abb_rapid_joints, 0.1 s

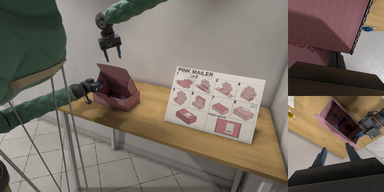R joints 95 22 -119 119 59 -67 59, 637 39 288, 34 2 -94, -70 67 -23, 60. L joints -17 2 -10 109 -55 -9 54, 649 149 113, 100 -5 -7, 5 100 0, 2. Torso joints 911. Base. Camera -229 -554 562, 82 38 -44, 43 -90 3
T_ROB_R: MoveAbsJ [95.0,21.9,-118.5,118.8,59.1,-67.4,58.7], vmax, fine, tool0;
T_ROB_R: g_MoveTo 59.6;
T_ROB_L: MoveAbsJ [-17.2,1.7,-10.4,108.9,-55.5,-9.2,54.4], vmax, fine, tool0;
T_ROB_L: g_MoveTo 2.1;
Set_torso [911.2];
Set_base [0.0,0.0,0.0];

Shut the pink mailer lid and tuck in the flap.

T_ROB_R: MoveAbsJ [95.2,18.0,-119.1,112.5,66.7,-65.2,46.2], vmax, fine, tool0;
T_ROB_R: g_MoveTo 64.1;
T_ROB_L: MoveAbsJ [-17.3,1.3,-10.0,108.6,-55.7,-8.6,54.6], vmax, fine, tool0;
T_ROB_L: g_MoveTo 0.5;
Set_torso [913.7];
